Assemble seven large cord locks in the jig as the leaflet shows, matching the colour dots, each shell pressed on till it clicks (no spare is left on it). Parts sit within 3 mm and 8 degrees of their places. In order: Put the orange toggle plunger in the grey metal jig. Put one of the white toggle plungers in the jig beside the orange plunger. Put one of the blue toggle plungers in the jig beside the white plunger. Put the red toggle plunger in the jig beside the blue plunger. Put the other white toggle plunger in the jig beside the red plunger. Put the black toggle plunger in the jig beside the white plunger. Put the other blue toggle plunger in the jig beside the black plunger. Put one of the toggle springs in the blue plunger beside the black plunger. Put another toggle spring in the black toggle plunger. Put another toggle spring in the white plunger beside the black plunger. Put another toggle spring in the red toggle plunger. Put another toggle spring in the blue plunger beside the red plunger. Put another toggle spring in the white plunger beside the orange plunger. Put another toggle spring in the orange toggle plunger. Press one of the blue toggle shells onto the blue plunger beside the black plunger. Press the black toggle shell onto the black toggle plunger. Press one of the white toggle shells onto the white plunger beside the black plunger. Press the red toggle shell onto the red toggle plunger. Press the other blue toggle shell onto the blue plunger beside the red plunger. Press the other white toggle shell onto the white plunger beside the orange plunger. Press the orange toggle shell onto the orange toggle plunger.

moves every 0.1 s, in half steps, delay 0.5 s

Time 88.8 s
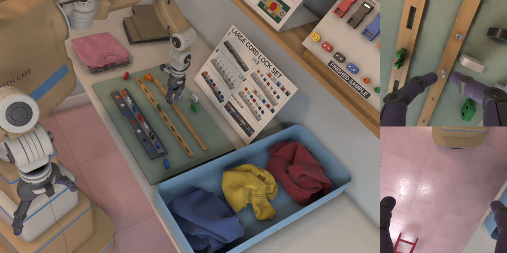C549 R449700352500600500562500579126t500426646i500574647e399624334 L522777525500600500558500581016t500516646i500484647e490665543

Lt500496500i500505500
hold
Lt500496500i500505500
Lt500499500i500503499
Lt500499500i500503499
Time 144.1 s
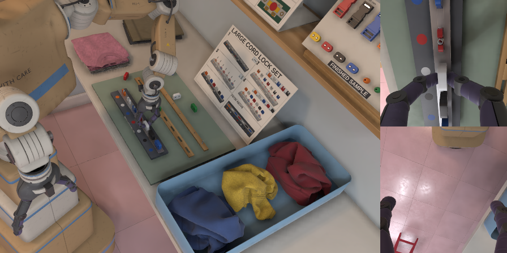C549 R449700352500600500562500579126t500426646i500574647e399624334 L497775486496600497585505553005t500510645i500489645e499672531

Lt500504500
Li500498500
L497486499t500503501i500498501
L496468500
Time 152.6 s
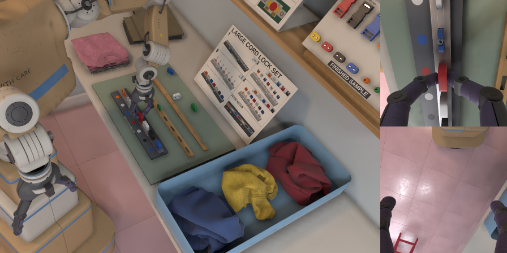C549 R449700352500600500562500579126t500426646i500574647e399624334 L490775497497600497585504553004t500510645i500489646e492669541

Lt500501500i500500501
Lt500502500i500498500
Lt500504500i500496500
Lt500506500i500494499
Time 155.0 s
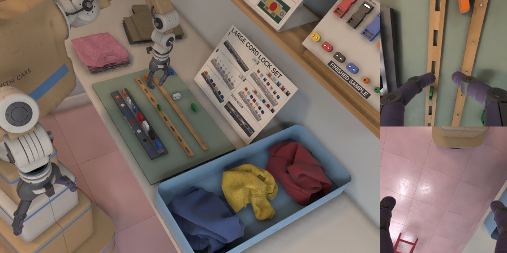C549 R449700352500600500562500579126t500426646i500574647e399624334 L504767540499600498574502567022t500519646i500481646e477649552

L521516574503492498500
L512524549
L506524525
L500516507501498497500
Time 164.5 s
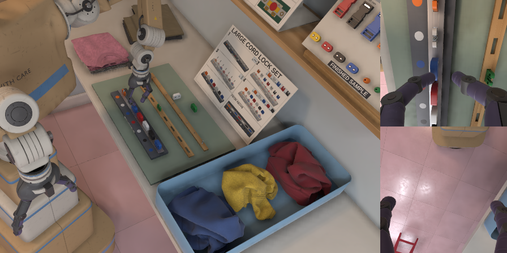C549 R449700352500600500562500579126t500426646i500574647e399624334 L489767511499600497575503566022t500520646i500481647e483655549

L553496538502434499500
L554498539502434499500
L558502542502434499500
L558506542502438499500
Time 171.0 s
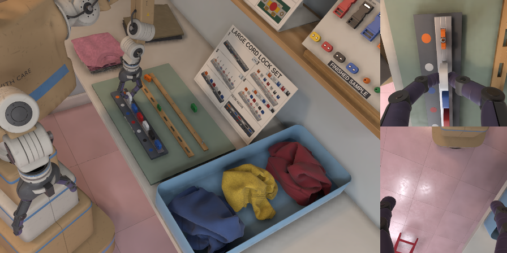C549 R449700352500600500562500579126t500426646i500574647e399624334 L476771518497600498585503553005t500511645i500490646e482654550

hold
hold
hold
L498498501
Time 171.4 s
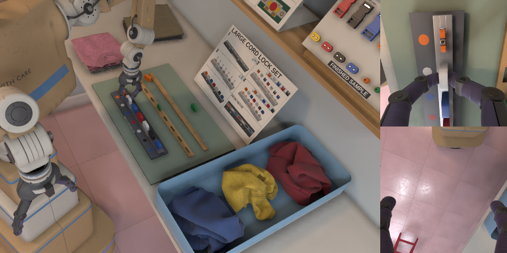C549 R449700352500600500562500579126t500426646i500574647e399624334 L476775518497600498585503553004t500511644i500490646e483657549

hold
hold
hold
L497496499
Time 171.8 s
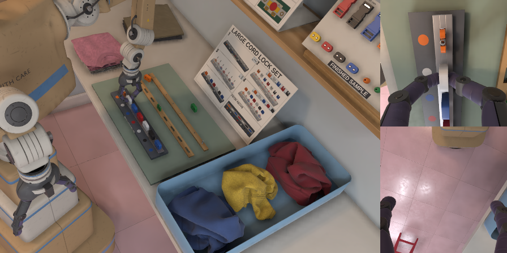C549 R449700352500600500562500579126t500426646i500574647e399624335 L476775518497600498585503553004t500511644i500491645e483657549

hold
L497498499
hold
hold
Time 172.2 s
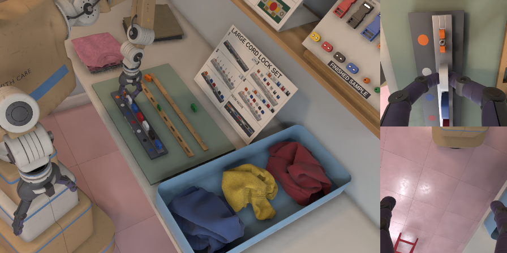C549 R449700352500600500562500579126t500426646i500574647e399624334 L476775518497600498585503553005t500512644i500491645e483657549

Lt500490496i500516493
Lt500499500i500501500
Lt500502500i500498500
Lt500504500i500496500
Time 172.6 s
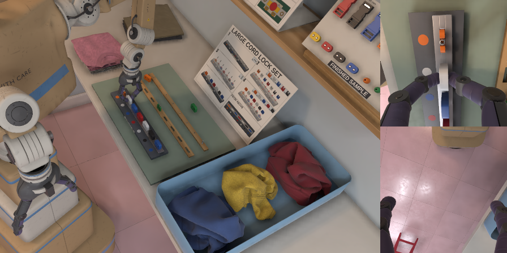C549 R449700352500600500562500579126t500426646i500574647e399624334 L476775518497600498585503553005t500512644i500491645e483657549

Lt500504500
Lt500503500i500497500
Lt500501500i500495500
Lt500501500
L497490499t500502501
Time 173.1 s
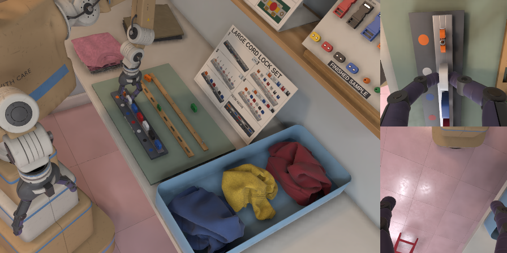C549 R449700352500600500562500579126t500426646i500574647e399624334 L476775518497600498585503553010t500514645i500488646e483657549

L497474499i500498500
L502464511500498500500
L508460531500496500500i500499501
L517470556500492500500
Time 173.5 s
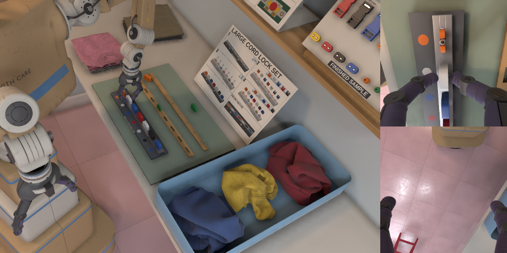C549 R449700352500600500562500579126t500426646i500574647e399624334 L476775518497600498585503553017t500517645i500483646e483657549

L526482578502484499500
L531492592501480497500
L532496598501478497500
L533498595503478498500
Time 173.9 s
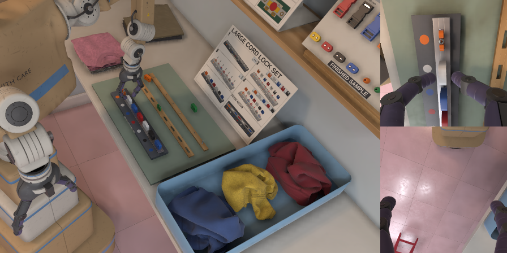C549 R449700352500600500562500579126t500426646i500574647e399624334 L477769520497600498584503554021t500519646i500481646e480650551

L532502594503478498500
L527508583502482496500
L522516567501486497500
L516522547502490499500
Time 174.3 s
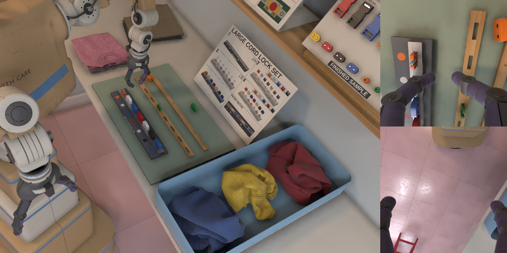C549 R449700352500600500562500579126t500426646i500574647e399624334 L484767538498600498576502565021t500519646i500481647e475643552

L507522522
L500514507
L497506502
hold
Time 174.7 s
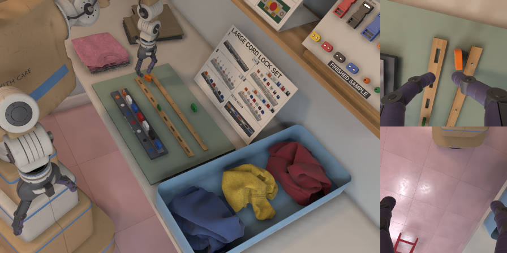C549 R449700352500600500562500579126t500426646i500574647e399624334 L491769556500600499567501575021t500519646i500481647e476644552

hold
hold
L499512498
L499524498
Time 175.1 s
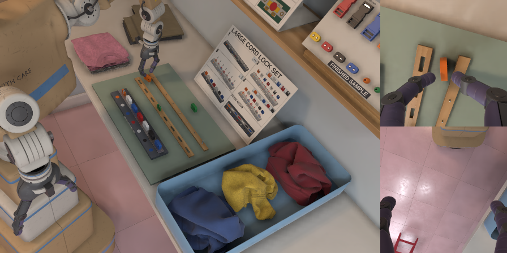C549 R449700352500600500562500579126t500426646i500574647e399624334 L492773559500600500565500576021t500519646i500481647e478648552

L497526499
L497516499
L497506499
hold
hold
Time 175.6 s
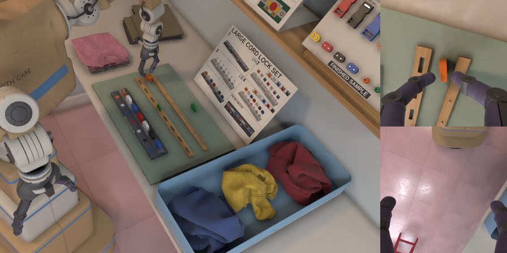C549 R449700352500600500562500579126t500426646i500574647e399624334 L492775559500600500565500576021t500519646i500481647e479651551

Lt500496500i500506499
hold
Lt500496500i500506500
Lt500496500i500505500
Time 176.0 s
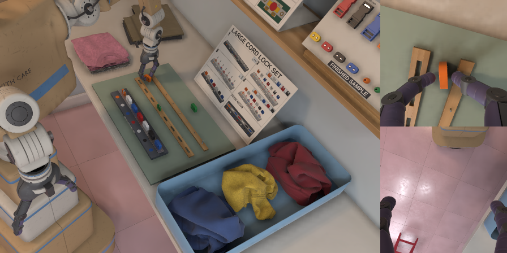C549 R449700352500600500562500579126t500426646i500574647e399624334 L492779559500600500565500576021t500519646i500481647e480653551

Lt500496500i500504500
Lt500496500i500505500
Lt500497498i500507497
L497498499t500489495i500518491
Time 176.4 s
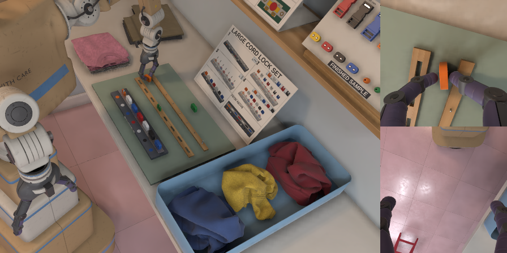C549 R449700352500600500562500579126t500426646i500574647e399624334 L492779559500600500565500576012t500515646i500486646e480653551

Lt500482490i500528483
Lt500480490i500529483
L497492499t500480490
L497472499
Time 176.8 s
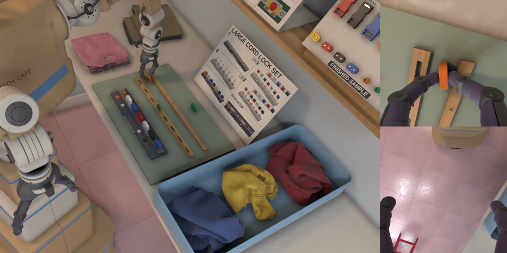C549 R449700352500600500562500579126t500426646i500574647e399624334 L492779559500600500565500576008t500513646i500488647e480653551

L495450496e473460510
L484440479500504500500
L469442458500510500500
L452458436500520500500
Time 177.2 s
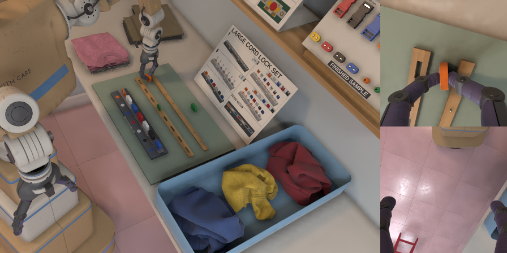C549 R449700352500600500562500579126t500426646i500574647e399624334 L492779559500600500565500576005t500512645i500490646e480653551

L442480421500526500500
L438492414498528501500
L440496417498528501500
L446498427498522501500
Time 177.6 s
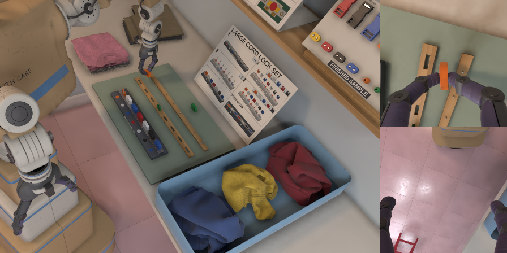C549 R449700352500600500562500579126t500426646i500574647e399624334 L489768555500600500568500574005t500512645i500490646e474643552

L457500440498516501500
L469502458
L479504475
L489504490
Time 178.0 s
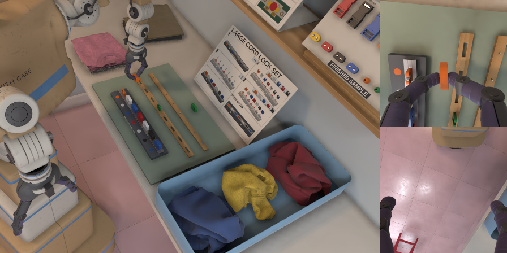C549 R449700352500600500562500579126t500426646i500574647e399624334 L477765538500600501581500559005t500512645i500490646e473640552

hold
L497498499
hold
hold
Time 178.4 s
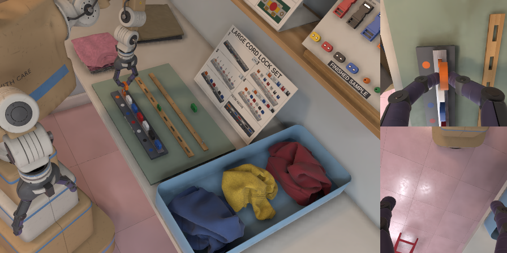C549 R449700352500600500562500579126t500426646i500574647e399624334 L470766528499600500585500553005t500512645i500490646e476644552

L498502501497500499500
L497506502496500500500
L496512500
L496516500
L497522499
L497524499
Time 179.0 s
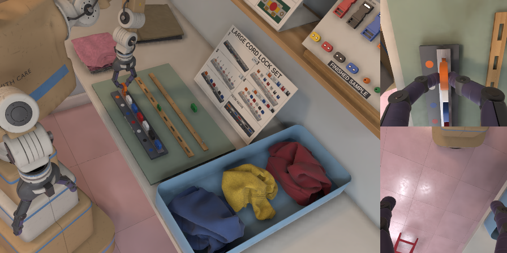C549 R449700352500600500562500579126t500426646i500574647e399624334 L470767528499600500585501553005t500512645i500490646e476645552

L497520499
L497516499
L497512499
L498512501
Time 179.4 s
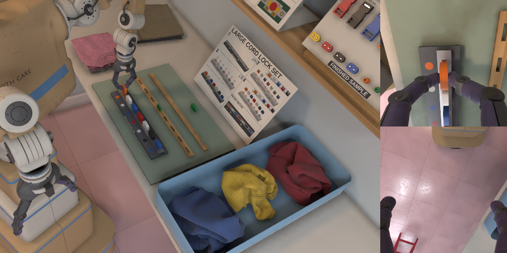C549 R449700352500600500562500579126t500426646i500574647e399624334 L469770528499600498585502553005t500512645i500490646e478648551

hold
L497510499
hold
hold
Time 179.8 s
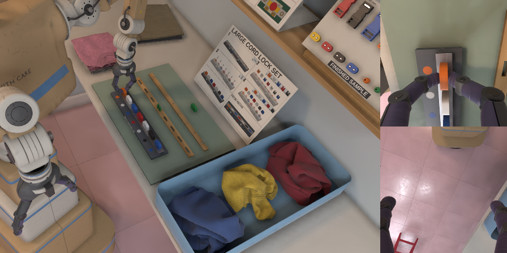C549 R449700352500600500562500579126t500426646i500574647e399624334 L470774528499600498585502553004t500511645i500490645e479652551

L498498501
hold
hold
hold
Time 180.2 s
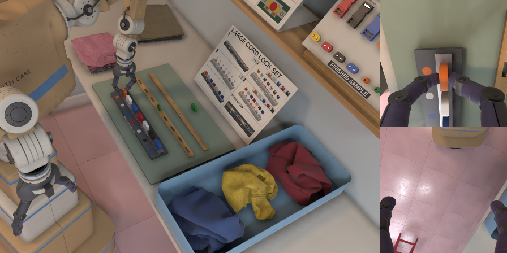C549 R449700352500600500562500579126t500426646i500574647e399624335 L470774528499600498585502553004t500511645i500490645e480652551

L497496499
hold
L497498499
hold
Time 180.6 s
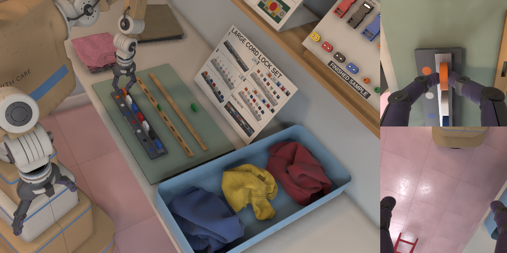C549 R449700353500600500562500579126t500426646i500574647e399624335 L470774528499600498585502553005t500511645i500490645e479652551

hold
hold
hold
hold
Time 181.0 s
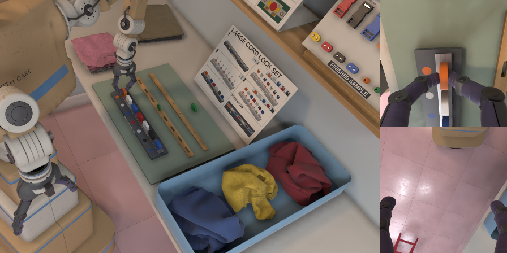C549 R449700352500600500562500579126t500426646i500574647e399624334 L470774528499600498585502553005t500511645i500490645e479651551

hold
Lt500488495i500518492
Lt500498499i500503499
Lt500502500i500498500
Lt500504500i500497500
Lt500506500i500494500
Lt500506500i500493500
Lt500503500
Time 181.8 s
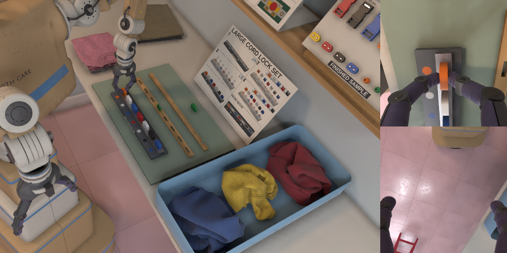C549 R449700352500600500562500579126t500426646i500574647e399624334 L470774528499600498585502553006t500512645i500490646e479651551

Lt500501501
L497490499t500510501i500489501
L497476499t500512501i500488501
L504458500
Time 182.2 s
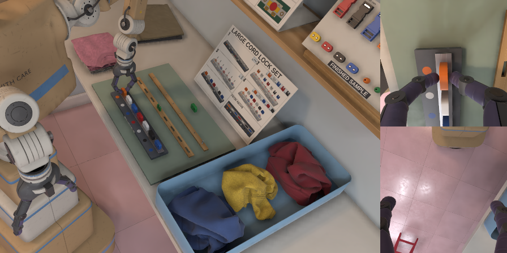C549 R449700352500600500562500579126t500426646i500574647e399624334 L470774528499600498585502553018t500518645i500484646e479651551

L521438499i500495500
L544426498502500499500
L564430497
L579438497
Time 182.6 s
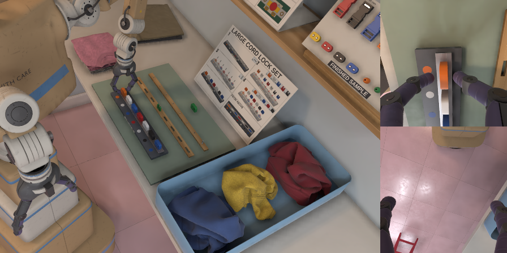C549 R449700352500600500562500579126t500426646i500574647e399624334 L470772528499600498585502553036t500527646i500474647e478649551

L583448499502500499500
L580454499
L567464497502500499500
L554472496
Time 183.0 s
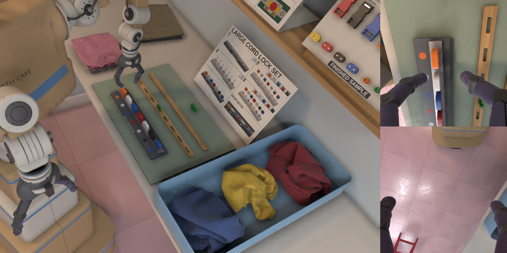C549 R449700352500600500562500579126t500426646i500574647e399624334 L478759528500600499585501553045t500531646i500470647e473637551

L536482496
L521488499
hold
hold
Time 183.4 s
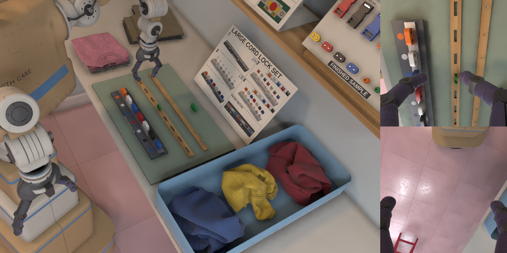C549 R449700352500600500562500579126t500426646i500574647e399624334 L495749527500600500585500553045t500531646i500470647e473633549

hold
hold
hold
hold
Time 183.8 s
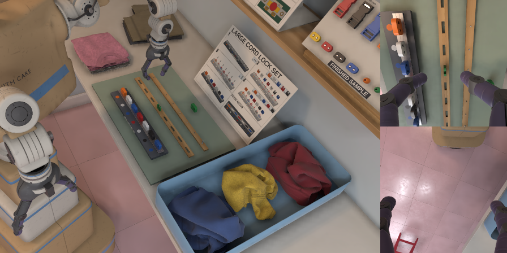C549 R449700352500600500562500579126t500426646i500574647e399624334 L501747527500600500585500553045t500531646i500470647e474633549

hold
hold
hold
hold
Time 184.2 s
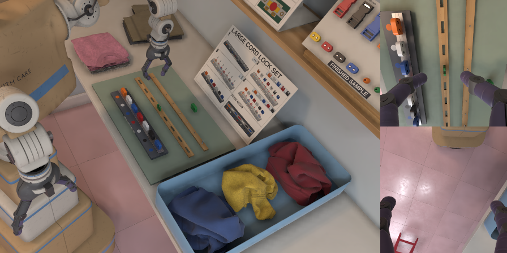C549 R449700352500600500562500579126t500426646i500574647e399624334 L501747527500600500585500553045t500531646i500470647e474633549

hold
hold
hold
hold
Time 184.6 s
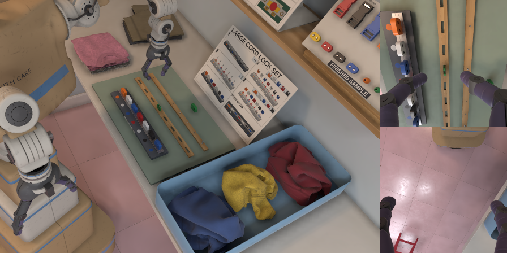C549 R449700352500600500562500579126t500426646i500574647e399624334 L501747527500600500585500553045t500531646i500470647e474633549

done
